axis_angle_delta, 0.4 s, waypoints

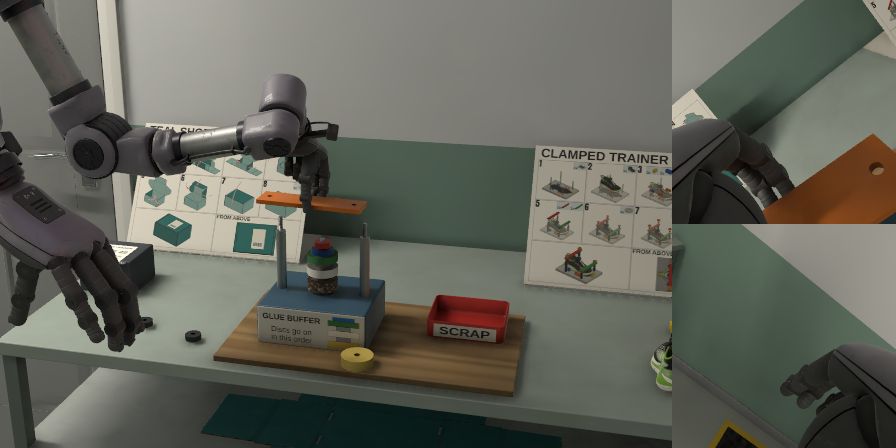R 487 -386 390, 0 0 -100, 100 0 0, 96, tips 15 -12 123, 26 105 124, 5 106 125, -16 106 122, -40 102 103. L 495 408 264, 0 0 -100, -2 -100 0, 47, tips 14 -15 124, 23 -76 125, 5 -77 125, -12 -41 58, -27 -39 53. Base. Camera 928 -1095 763, -24 91 -33, 97 25 0

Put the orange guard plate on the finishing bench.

right position: 0.0 0.0 0.0
left position: -9.5 -2.2 0.5; rotation: -0.02 0.08 -1.00 3.8; gripper: 3.2; thumb: 0.2 -2.1 -0.4; index: -0.1 1.1 -0.2; middle: 0.0 1.1 -0.3; ring: 0.0 -0.1 -0.2; little: 0.0 -0.1 -0.2
base: 0.0 0.0 0.0
